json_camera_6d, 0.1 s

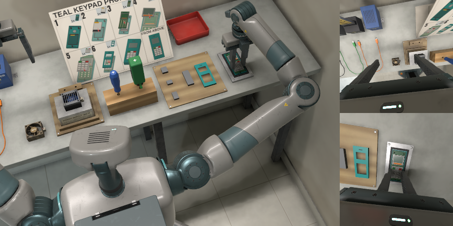R 266 -194 1627, 6 56 82, 95 -29 13, 33. L -531 -164 1389, 6 56 82, 95 -29 13, 128. Base. Camera 1286, -6 -56 -83
{"right": {"position": [0.266, -0.194, 1.627], "rotation": [-0.312, -0.773, 0.552, 0.948, -0.291, 0.128], "gripper": 0.033}, "left": {"position": [-0.531, -0.164, 1.389], "rotation": [-0.314, -0.773, 0.551, 0.947, -0.293, 0.128], "gripper": 0.128}, "base": [0.000, 0.000, 0.000]}

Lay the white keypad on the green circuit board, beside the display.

{"right": {"position": [0.267, -0.194, 1.628], "rotation": [-0.313, -0.776, 0.547, 0.948, -0.294, 0.125], "gripper": 0.048}, "left": {"position": [-0.531, -0.164, 1.389], "rotation": [-0.314, -0.774, 0.550, 0.947, -0.294, 0.128], "gripper": 0.128}, "base": [0.000, 0.000, 0.000]}
